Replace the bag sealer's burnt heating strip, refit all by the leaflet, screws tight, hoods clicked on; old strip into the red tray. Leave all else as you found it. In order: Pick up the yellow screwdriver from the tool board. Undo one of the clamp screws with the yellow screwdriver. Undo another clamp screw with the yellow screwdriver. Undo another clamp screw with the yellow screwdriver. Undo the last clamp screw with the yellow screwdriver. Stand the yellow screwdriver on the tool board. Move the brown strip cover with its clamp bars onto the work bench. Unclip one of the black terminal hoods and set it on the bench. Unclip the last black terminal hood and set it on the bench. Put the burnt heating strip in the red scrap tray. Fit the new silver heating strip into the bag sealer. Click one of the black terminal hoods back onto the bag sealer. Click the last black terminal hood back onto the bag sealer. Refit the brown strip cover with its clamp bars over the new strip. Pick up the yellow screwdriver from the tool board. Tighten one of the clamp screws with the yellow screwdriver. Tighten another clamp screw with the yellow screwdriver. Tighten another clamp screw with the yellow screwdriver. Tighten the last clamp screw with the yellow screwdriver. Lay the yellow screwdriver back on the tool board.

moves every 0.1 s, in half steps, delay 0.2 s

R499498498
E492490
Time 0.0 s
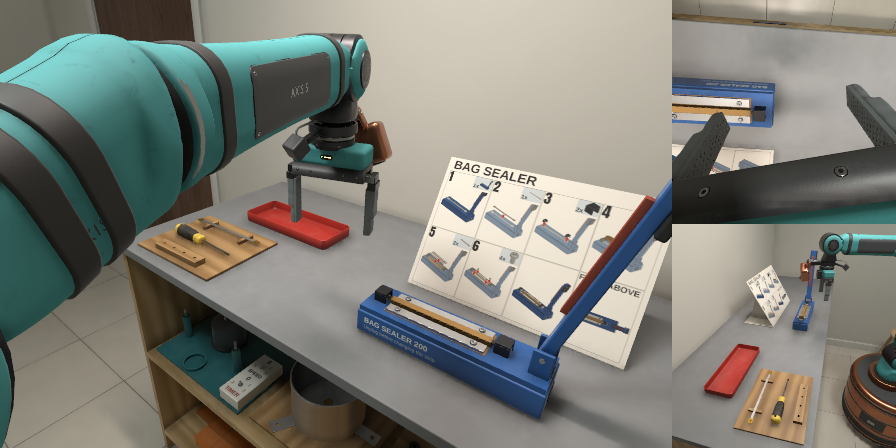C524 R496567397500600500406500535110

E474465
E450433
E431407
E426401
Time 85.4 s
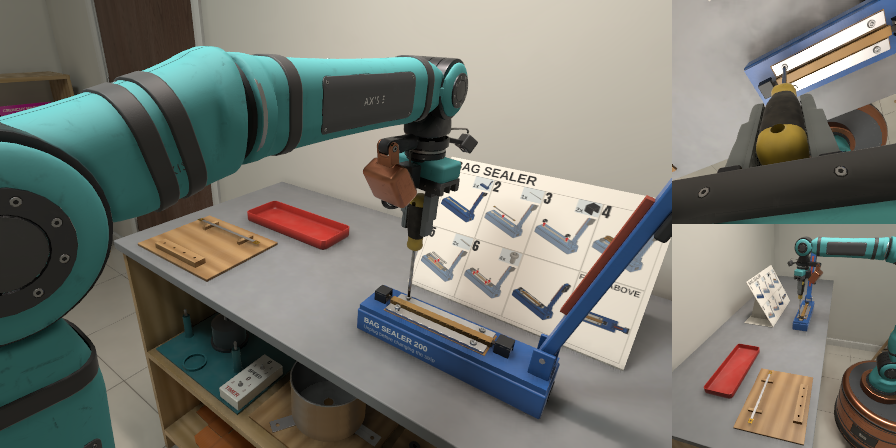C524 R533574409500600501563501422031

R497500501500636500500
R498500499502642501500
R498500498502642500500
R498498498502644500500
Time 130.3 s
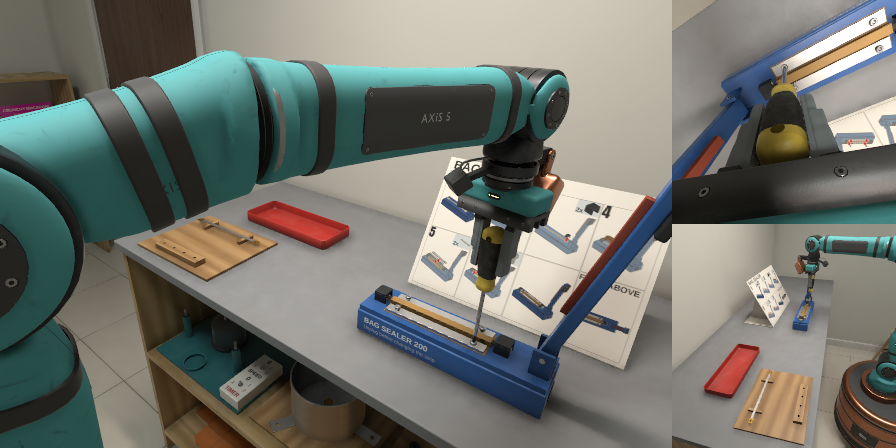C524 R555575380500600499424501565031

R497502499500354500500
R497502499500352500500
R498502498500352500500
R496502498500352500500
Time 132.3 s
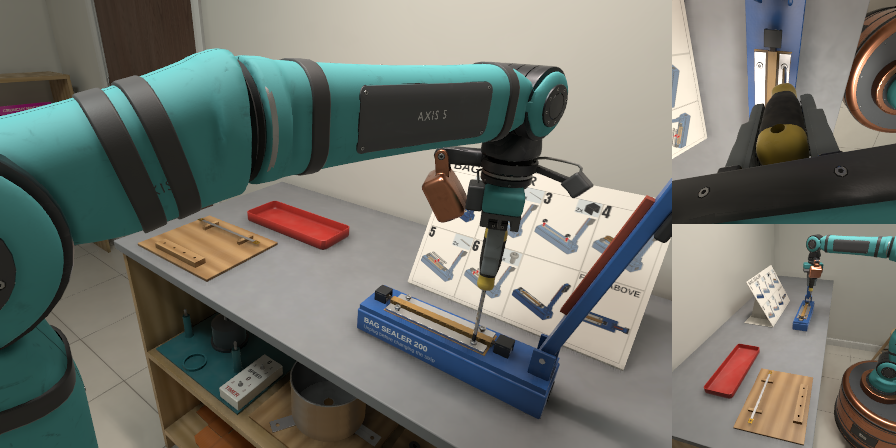C524 R555574380501600500457500410031

R499496499501644499500
R498496499500644500500
R498496499500644500500
R498498500500644500500
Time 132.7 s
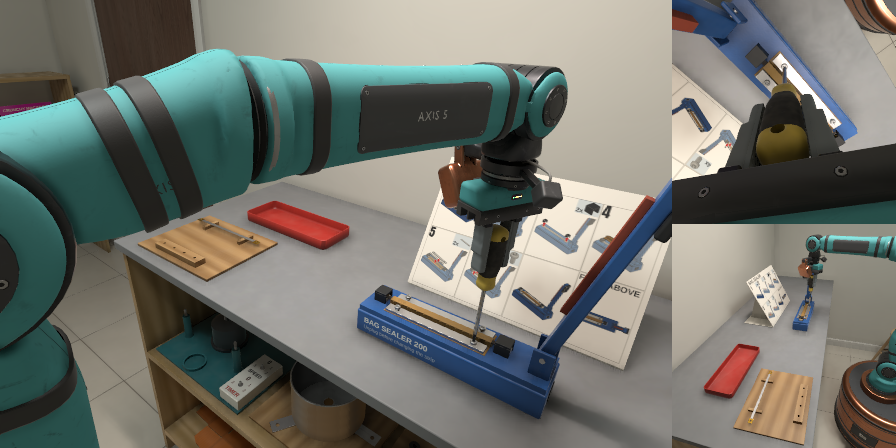C524 R555574380501600499405501469031

R498498500500644500500
R498496498500644500500
R497496499499644498500
R498496497499644498500
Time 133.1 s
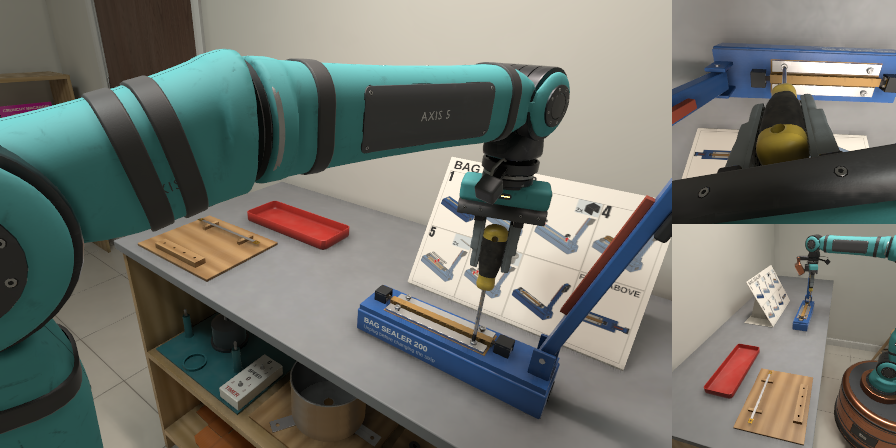C524 R555574380499600499417500556031

R497498497499644499500
R498498499500642500500
R498498499500642500500
R498496500500644500500
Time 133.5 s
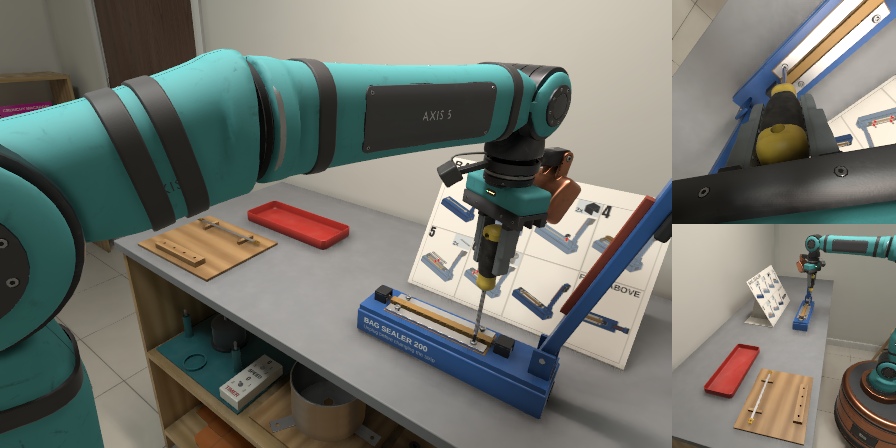C524 R555574380499600499483501598031

R496496498500644500500
R497496497500644500500
R497496497500644500500
R496498498500642500500
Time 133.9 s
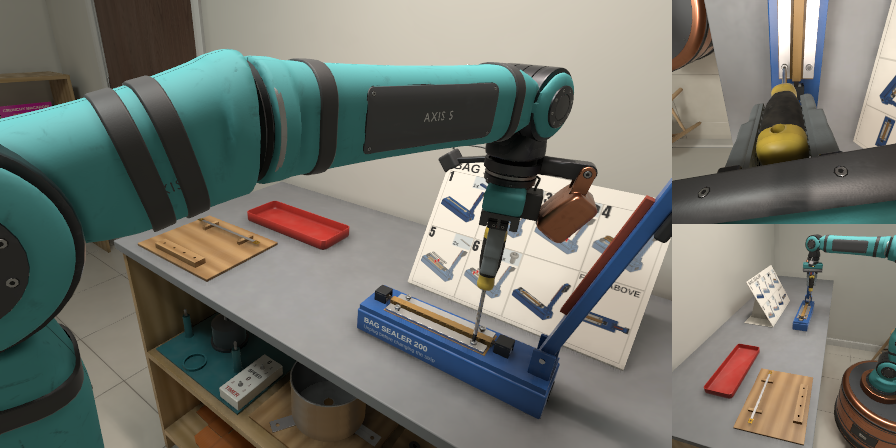C524 R555574380498600500551501586031

R496502499500608500500
R497506498
R498506499500490500500
R498502499500428500500
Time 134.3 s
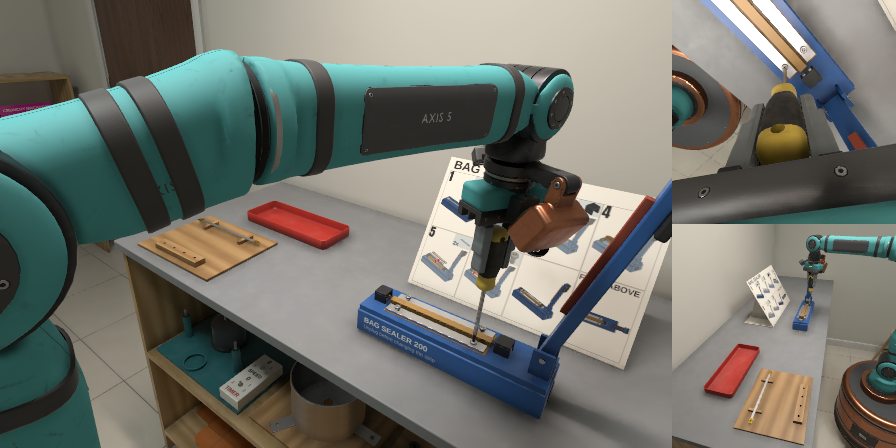C524 R555575380499600501596500529031

R498502499500384500500
R498502499500364500500
R498502499500356500500
R499502499500354500500
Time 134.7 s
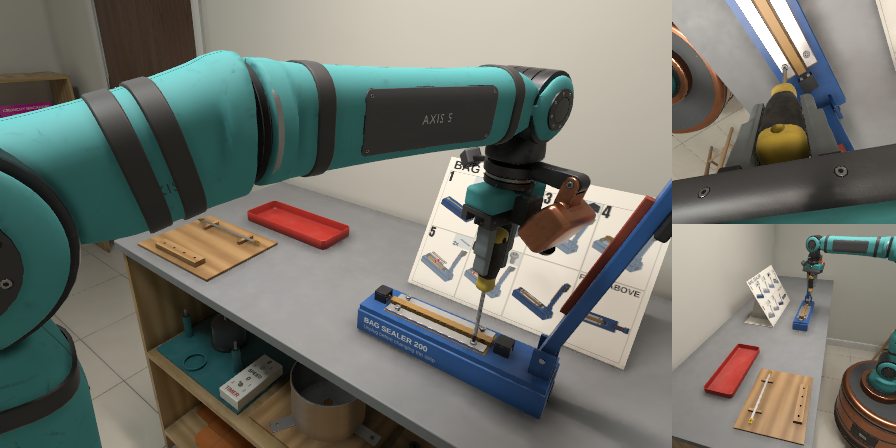C524 R555575380499600500571501570031

R497502499500354500500
R497502499500354500500
R498502500500354500500
R498502500500354500500
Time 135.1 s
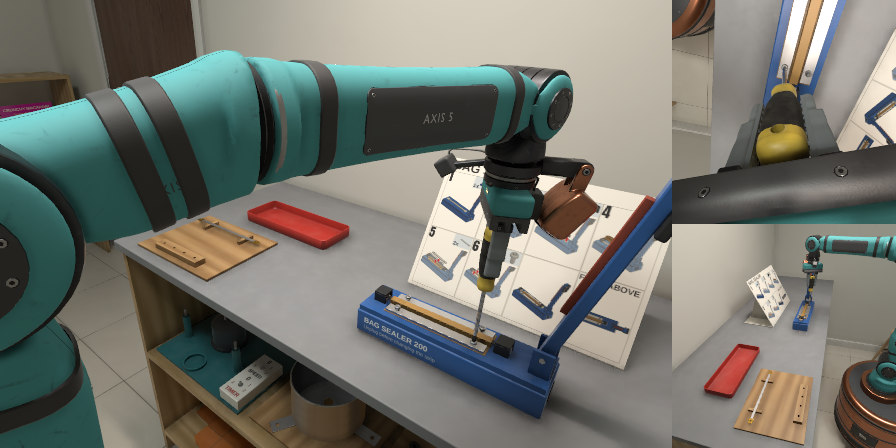C524 R555575380499600499499501600031

R498502500500354500500
R498502499500352500500
R498502499500352500500
R497502500500354500500
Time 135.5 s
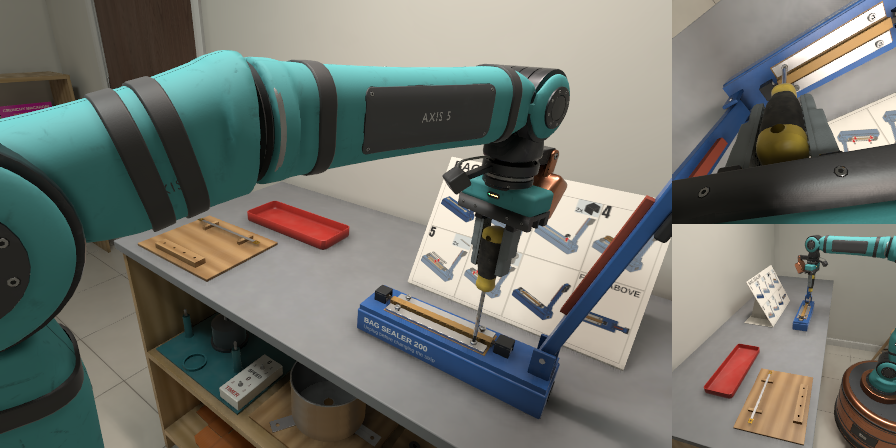C524 R555575380500600498427501568031

R497502499500354500500
R497502499500354500500
R498502498500354500500
R496502498500354500500
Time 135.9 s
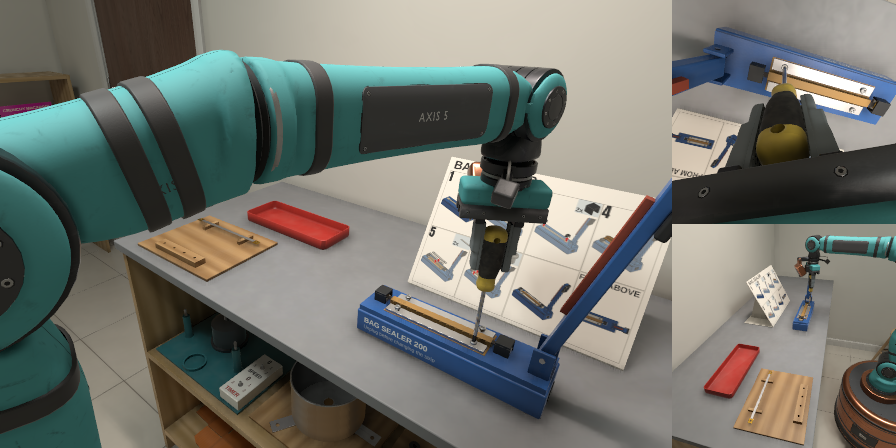C524 R555575380501600499400501505031

R496502499500354500500
R496502498500352500500
R498502499499352502500
R499502498498354501500
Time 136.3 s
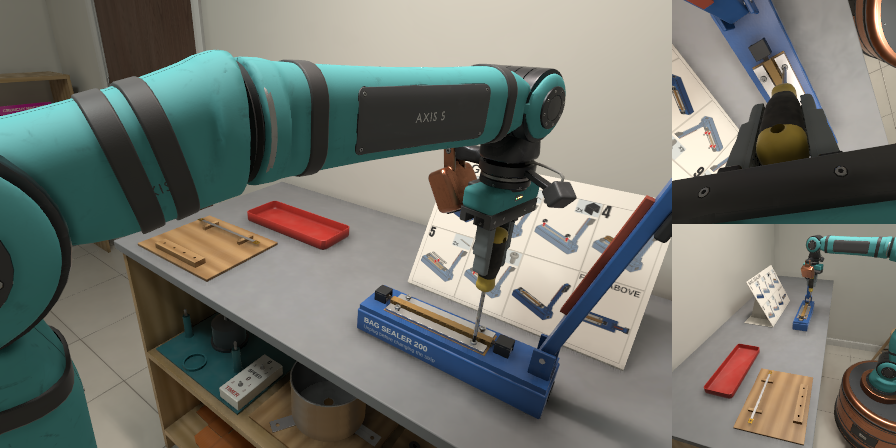C524 R554575380502600500435501424031

R497502499498354501500
R497502499500354500500
R496502498500382500500
R496502498500426500500
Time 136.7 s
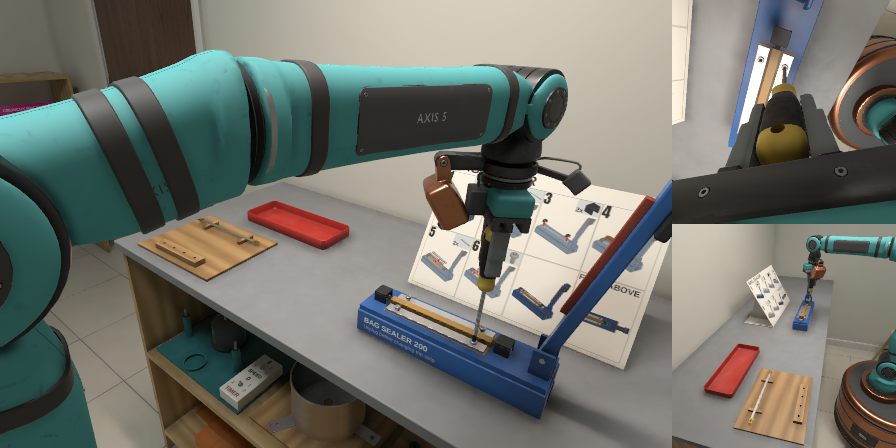C524 R555575380501600501500501400031

hold
hold
R498502499499494502500
hold
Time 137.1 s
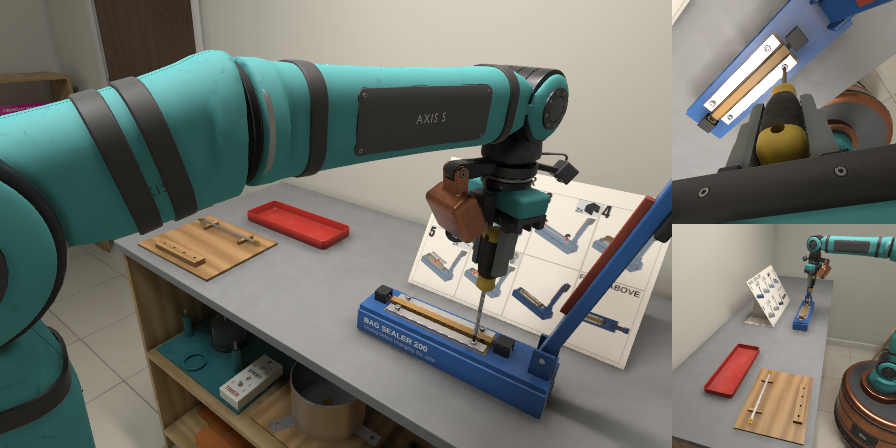C524 R554575380501600501540501409031

hold
hold
R496494498
R496488498500506500500
R496486498500544500500
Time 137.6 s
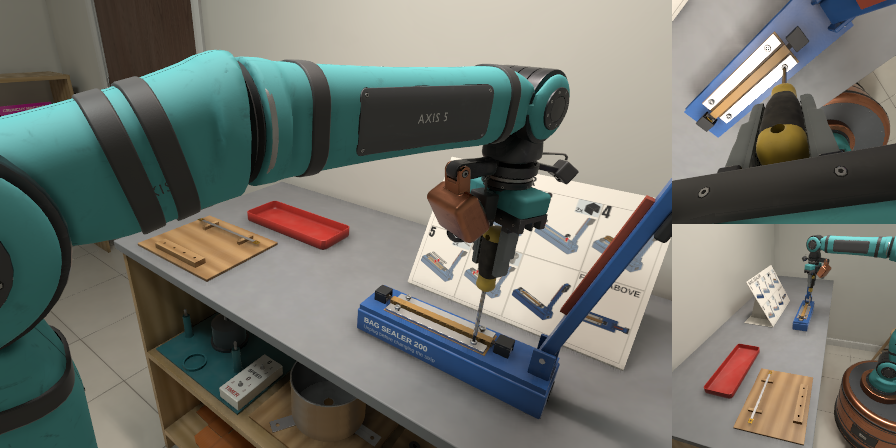C524 R555575380501600501541501409031

R496488498500588500500
R496494499500622500500
R498500500500638500500
R498500500500642500500
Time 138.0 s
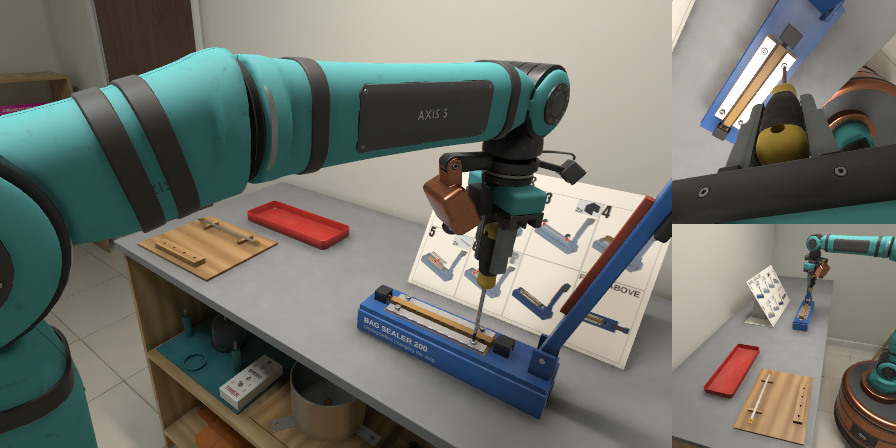C524 R554573380501600500505500400031

R498500500500644500500
R497498499502644499500
R497496499502644499500
R499496499501644499500
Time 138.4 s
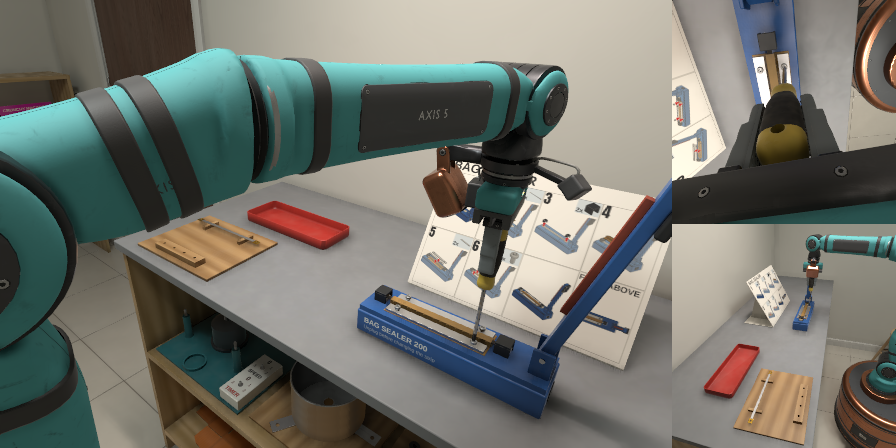C524 R555574380501600499432500427031

R498496499500644500500
R498498499500644500500
R498498500500642500500
R498498498500642498500
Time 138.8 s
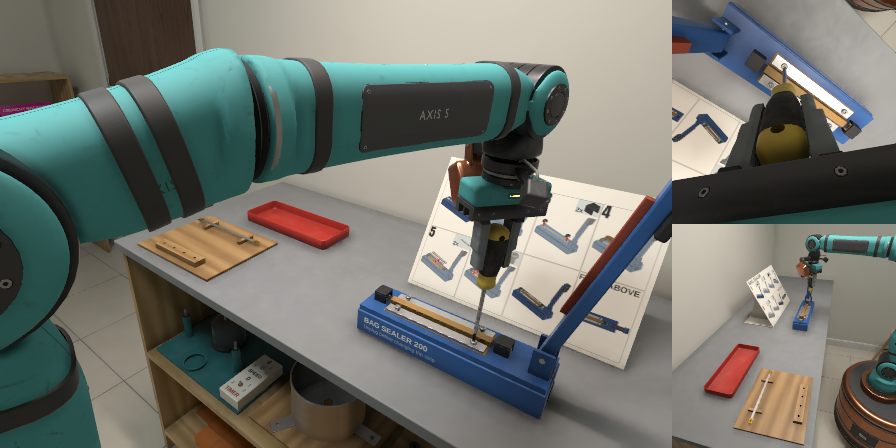C524 R555574380500600499400500499031

R498496498500644498500
R497496499499644498500
R497496499500644500500
R499498499500644500500
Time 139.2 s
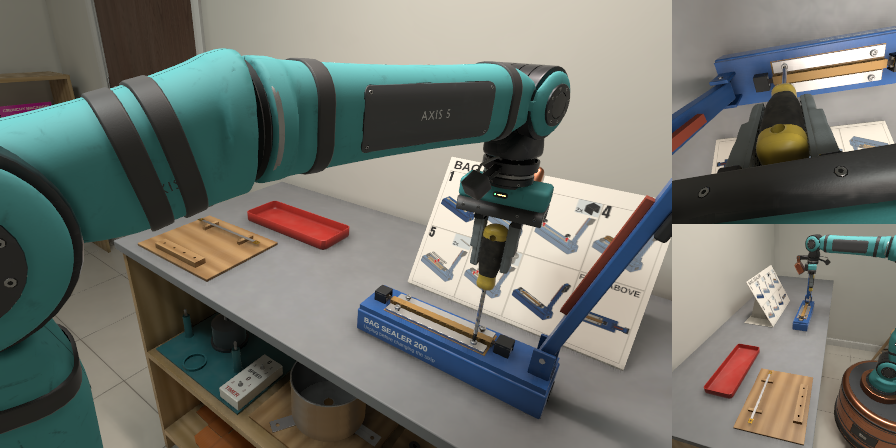C524 R555574380500600499430501571031

R497498498500644500500
R497496497500644500500
R496496497500644500500
R498496498500644500500
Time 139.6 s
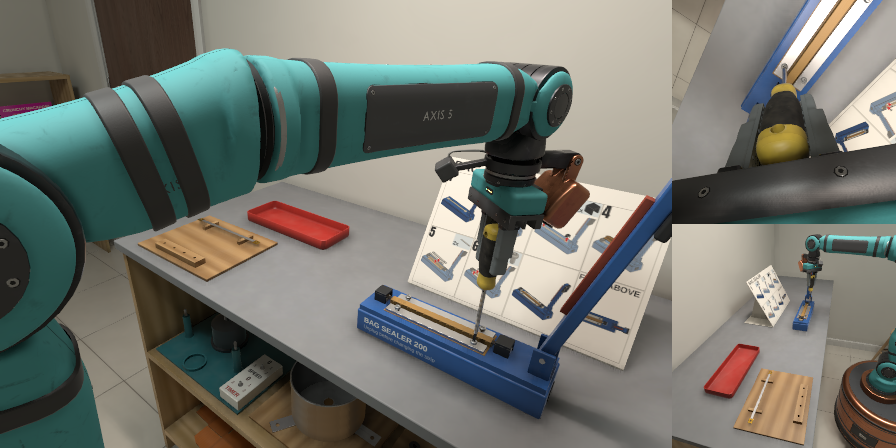C524 R555574380499600500503501600031

R498498499500644500500
R497498499500644500500
R496496498500640500500
R497500497500608500500
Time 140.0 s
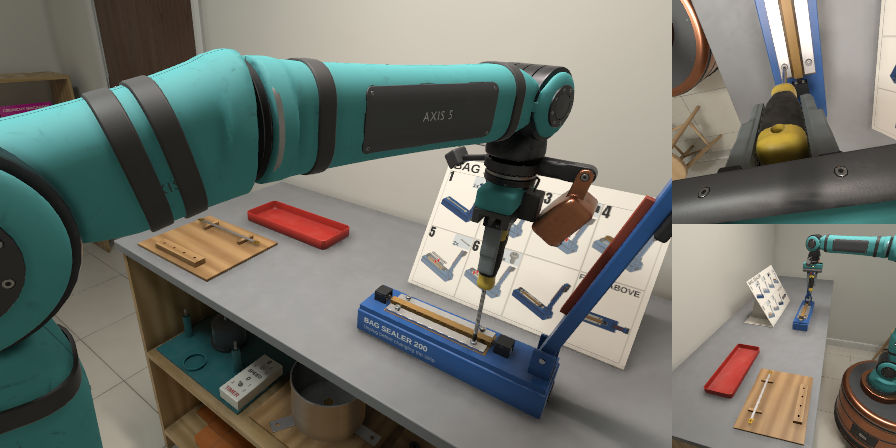C524 R555574380499600501574500567031

R497504498
R498506499500490500500
R498504499500428500500
R498502499500384500500
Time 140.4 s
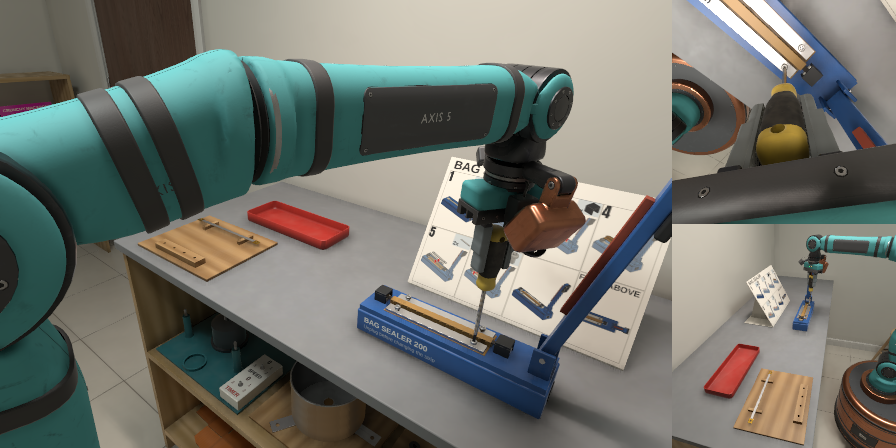C524 R555574380499600501596500530031

R498500499500364500500
R498500499500356500500
R497500500500354500500
R497500499500354500500
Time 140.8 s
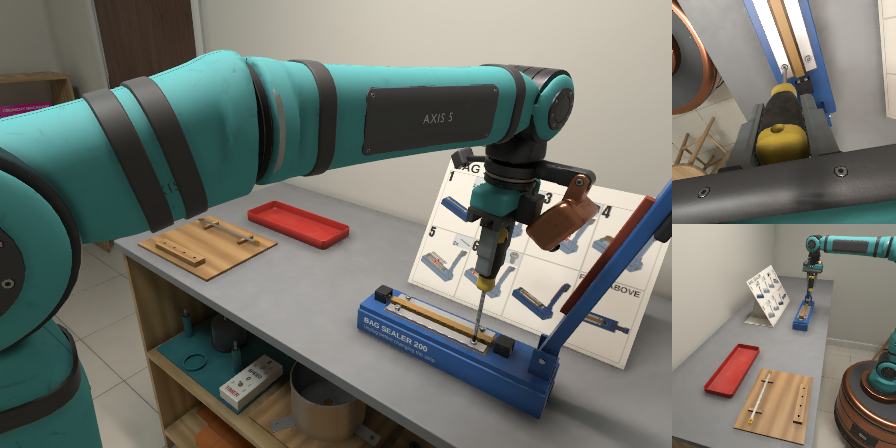C524 R555575380498600500556501583031

R497500499500354500500
R498500498500354500500
R498500500500354500500
R498500500500354500500
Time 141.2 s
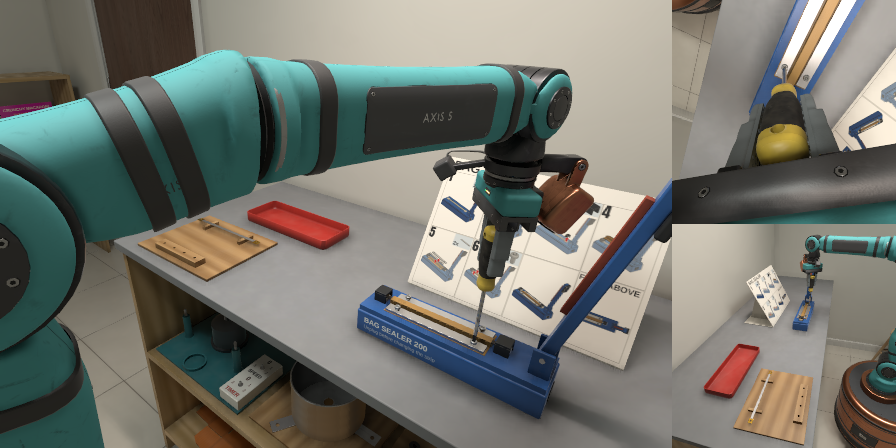C524 R555575380499600499478501598031

R498500499500354500500
R497500500500354500500
R497500500500354500500
R497500499500354500500
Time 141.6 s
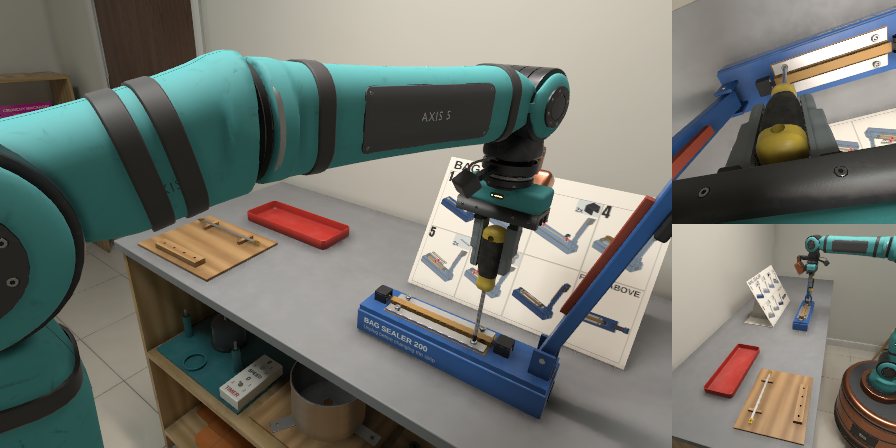C524 R555575380500600499414501552031

R497500499500354500500
R496500499500356500500
R496500498500356500500
R496500499500354500500
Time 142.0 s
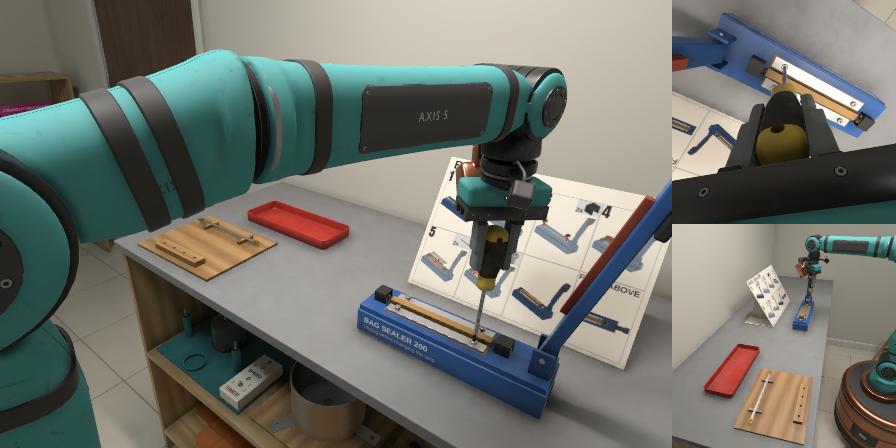C524 R555575380501600499403501474031

R496500498499354502500
R497500498499354502500
R497500497498354501500
R496500497500354500500
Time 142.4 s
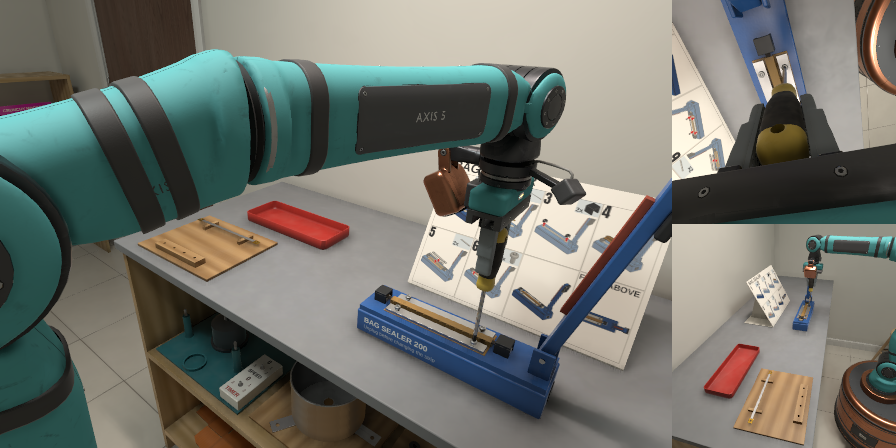C524 R555575380502600500452501412031

R497500499500354500500
R498496498500382500500
R498490500498426500500
R496486499500494500500
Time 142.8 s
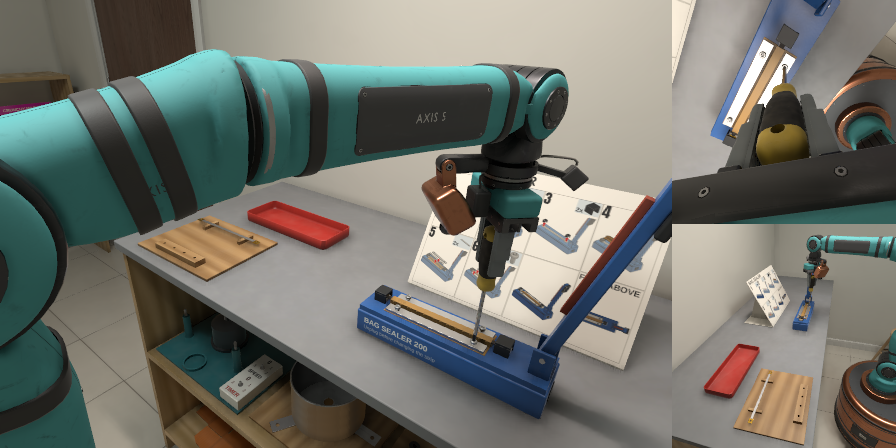C524 R555574380501600501528501404031

R496488499500562500500
R496492498500610500500
R498498499500634500500
R498500500500640500500
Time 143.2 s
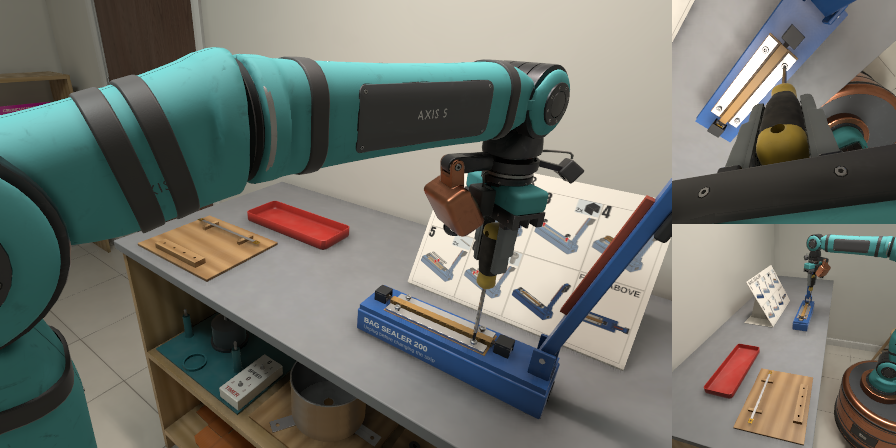C524 R554573380501600501512501401031

R498500500502642500500
R498498499502642499500
R497496499502642499500
R497496500500644500500
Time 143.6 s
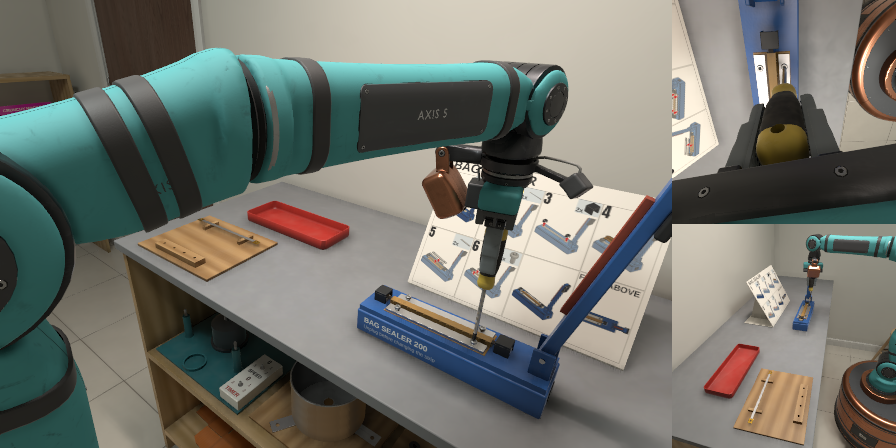C524 R555574380501600500446500416031

R498496499500644500500
R498498499500644500500
R498498499500644500500
R498496498500644498500
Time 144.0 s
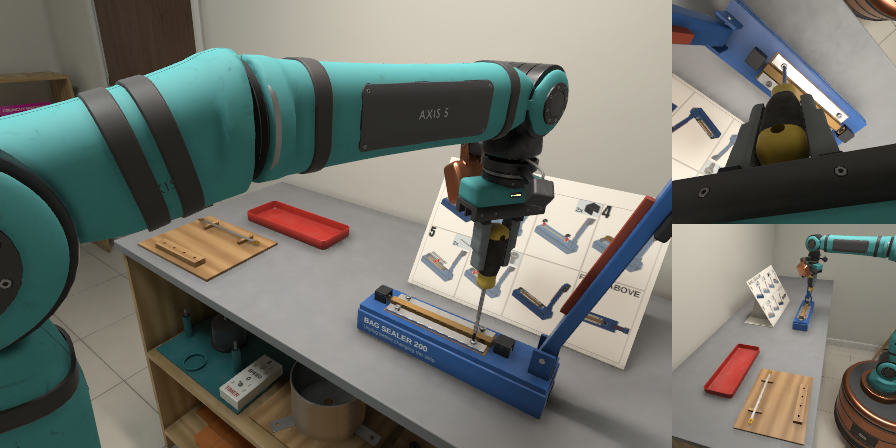C524 R555574380500600499400500490031

R498496498500644498500
R497496499499644498500
R497498499500644500500
R499498498500644500500
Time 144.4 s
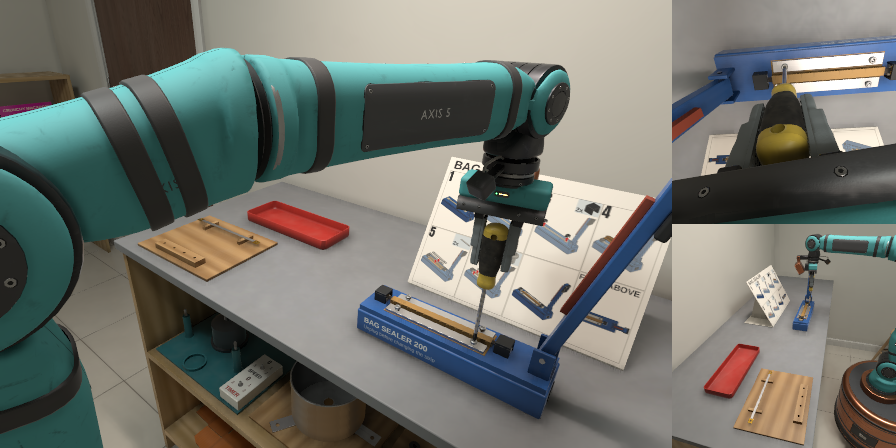C524 R555574380500600499418501557031

R498498499500644500500
R496496498500644500500
R497496497500644500500
R496496498500644500500
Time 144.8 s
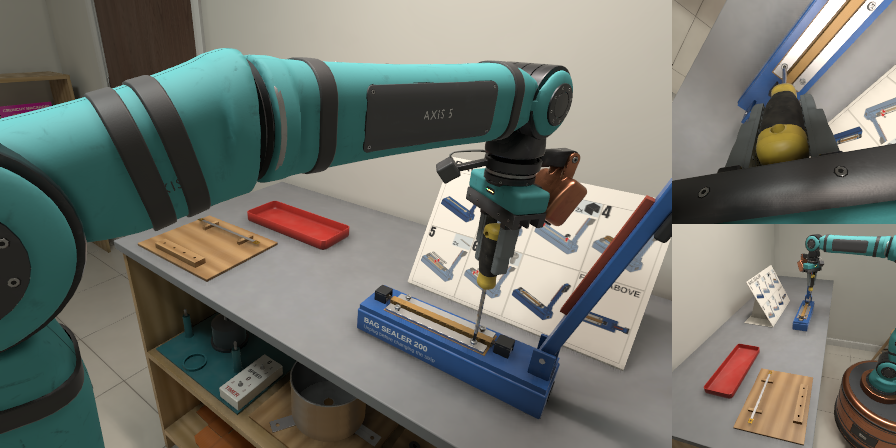C524 R555574380499600499495501600031

R498498498500644500500
R497498499500644500500
R496496498500644500500
R497498497500622500500
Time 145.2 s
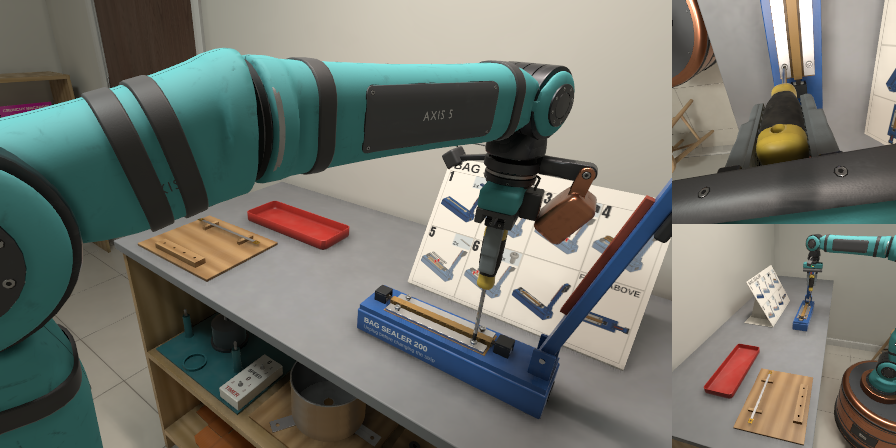C524 R555574380499600500561501579031

R497502498500580500500
R498506499500540500500
hold
hold
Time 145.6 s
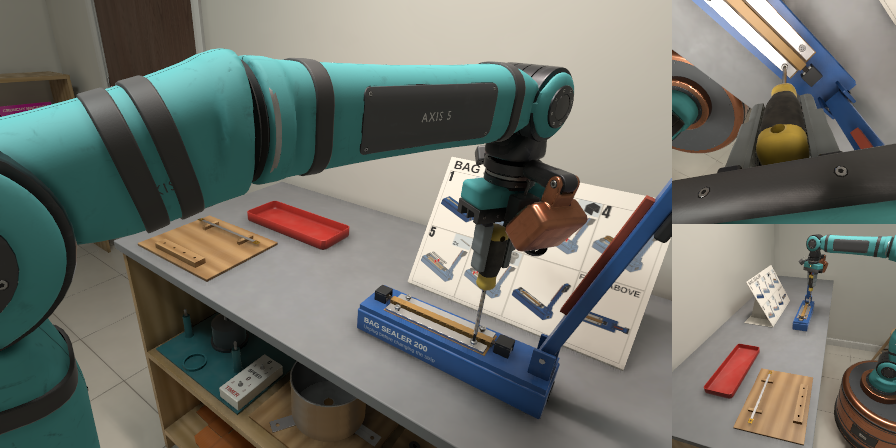C524 R555574380499600501596500527031

hold
hold
R498500500500454500500
R498500500500410500500
R498500499500372500500
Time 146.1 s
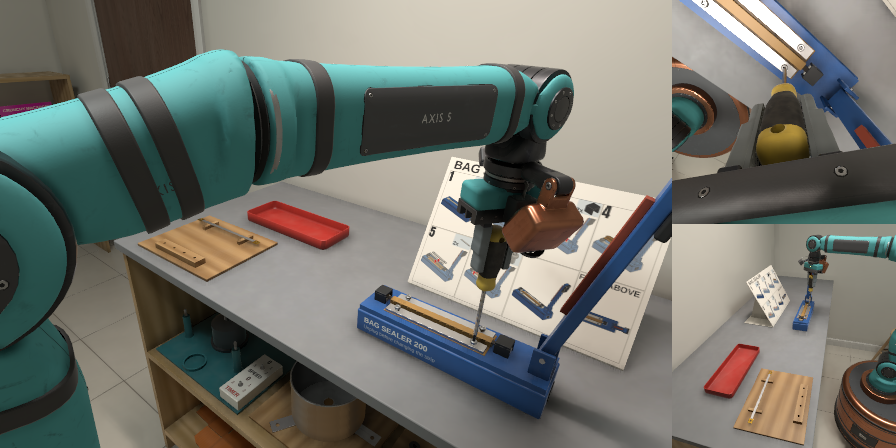C524 R555574380499600501597501526031

R498500499500360500500
R498500499500356500500
R499500499500354500500
R497500499500354500500
